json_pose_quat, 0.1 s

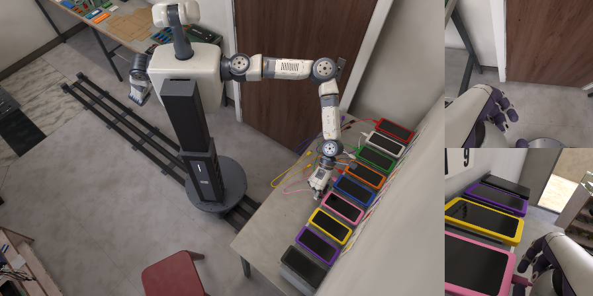R -347 -605 921, -28 -20 -94, -76 65 9, 6, tips 15 32 106, 18 62 109, 7 45 63, -10 43 56, -22 42 51. L 365 63 946, -51 -44 -74, -86 21 46, 14, tips 17 -26 106, 17 -67 108, 7 -43 74, -10 -40 66, -21 -39 60. Base. Camera -869 -352 2104, 53 15 -84, 12 -99 -10
{"right": {"position": [-0.347, -0.605, 0.921], "rotation": [0.173, 0.419, -0.891, 0.029], "gripper": 0.006, "thumb": [0.015, 0.032, 0.106], "index": [0.018, 0.062, 0.109], "middle": [0.007, 0.045, 0.063], "ring": [-0.010, 0.043, 0.056], "little": [-0.022, 0.042, 0.051]}, "left": {"position": [0.365, 0.063, 0.946], "rotation": [0.359, 0.630, -0.689, -0.009], "gripper": 0.014, "thumb": [0.017, -0.026, 0.106], "index": [0.017, -0.067, 0.108], "middle": [0.007, -0.043, 0.074], "ring": [-0.010, -0.040, 0.066], "little": [-0.021, -0.039, 0.060]}, "base": [0.000, 0.000, 0.000]}

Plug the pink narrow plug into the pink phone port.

{"right": {"position": [-0.345, -0.601, 0.923], "rotation": [0.172, 0.418, -0.891, 0.029], "gripper": 0.012, "thumb": [0.017, 0.028, 0.106], "index": [0.017, 0.066, 0.108], "middle": [0.007, 0.044, 0.070], "ring": [-0.010, 0.042, 0.061], "little": [-0.021, 0.040, 0.055]}, "left": {"gripper": 0.015, "thumb": [0.017, -0.026, 0.107], "middle": [0.007, -0.043, 0.075], "little": [-0.021, -0.039, 0.059]}}
